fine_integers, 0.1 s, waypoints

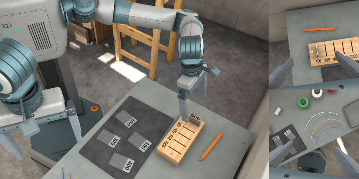R 678 52 325, 0 0 -100, 0 -100 0, 128. L 549 542 118, 20 14 -97, 58 -81 0, 128. Camera 1012 161 849, -63 20 -75, 30 95 0
67811,5223,32515,31395,-16,-40,12800,54884,54210,11846,-29045,-9309,-3575,12800

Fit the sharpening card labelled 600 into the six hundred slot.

67775,5255,32518,31402,-22,-26,12800,55921,53373,11794,-28992,-9328,-3748,12800
